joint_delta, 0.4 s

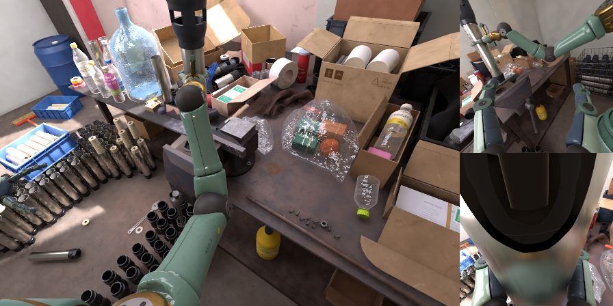R joints 67 22 -9 82 13 -54 106, 637 -271 1139, 99 -9 -6, -10 -99 -9, 26, tips 0 -22 95, 0 15 94. L joints 38 34 -2 113 -60 80 -151, 364 96 1057, -4 -100 -7, -93 6 -35, 83, tips 0 50 96, 0 -49 97. Torso joints 313. Camera 6 -299 1425, 71 -4 -71, -14 -99 -8

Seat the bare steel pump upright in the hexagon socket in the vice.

R494450467479424520557485t500522492i500469483 L501501501501501500502500 T499
